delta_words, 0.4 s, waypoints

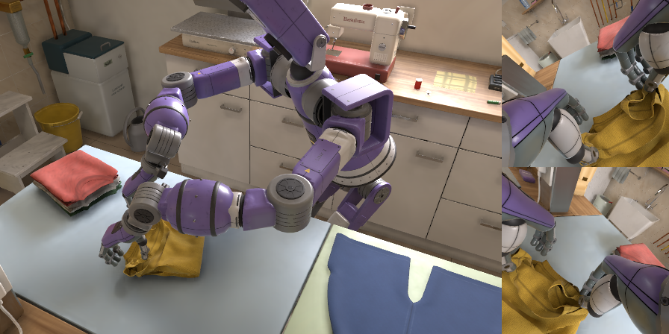R -277 785 820, 18 98 -6, -98 18 -3, 0, tips 16 44 122, 19 59 125, 5 56 125, -13 51 121. L -291 798 687, 11 99 4, 98 -10 -15, 50, tips 15 -15 124, 21 -79 125, 4 -80 125, -13 -80 122. Base. Camera 850, 0 61 79, 100 0 0

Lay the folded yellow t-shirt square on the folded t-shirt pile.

R right 0t503528484i501477490m500490495r500500500 L right 1 down 23 tipleft 1 open 1t500500500i501500500m500500500r501501500 B500500500
